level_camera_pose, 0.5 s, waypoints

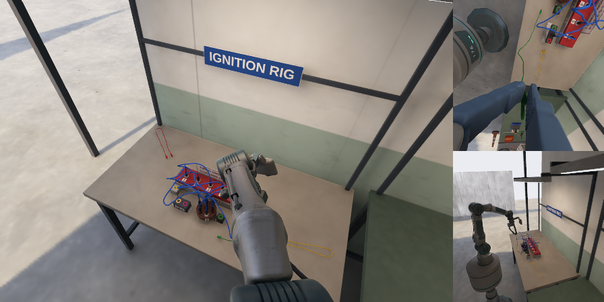R 117 686 400, 35 93 5, 42 -20 89, 8. Base. Camera 1179, 1 71 70, 100 -2 0
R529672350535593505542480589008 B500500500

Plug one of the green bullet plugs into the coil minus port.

R530672350535593505542480589000 B449416500
